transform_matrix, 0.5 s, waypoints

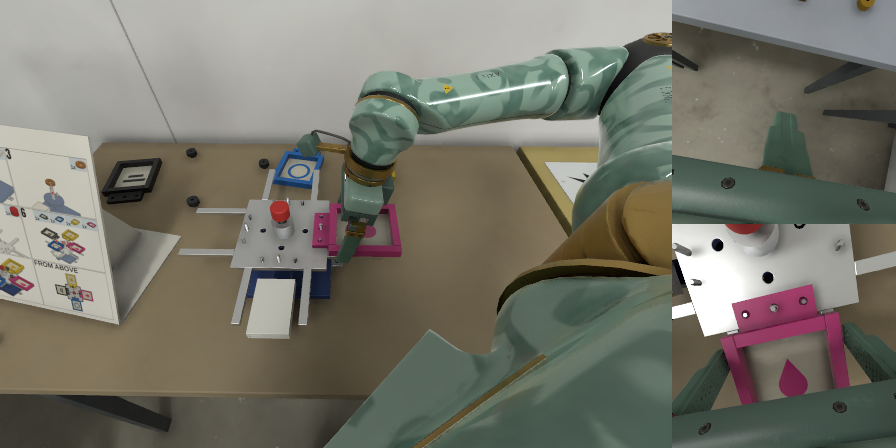R 379 -288 106, 16 16 -97, 72 -69 1, 110. L 358 518 170, 30 30 -90, 71 -71 0, 0. Base. Head -43 49. Camera 146 -53 493, 48 -45 -76, -68 -73 0
right matrix: 0.676 0.720 0.160 0.379 0.703 -0.694 0.156 -0.288 0.223 0.007 -0.975 0.106; gripper: 0.110
left matrix: 0.639 0.707 0.303 0.358 0.640 -0.707 0.301 0.518 0.427 0.002 -0.904 0.170; gripper: 0.000
base: 0.000 0.000 0.000
head: -0.748 0.857

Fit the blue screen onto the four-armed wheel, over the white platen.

right matrix: 0.678 0.719 0.153 0.380 0.701 -0.695 0.159 -0.289 0.221 -0.001 -0.975 0.118
left matrix: 0.639 0.707 0.303 0.357 0.640 -0.707 0.300 0.518 0.427 0.002 -0.904 0.170
head: -0.747 0.857
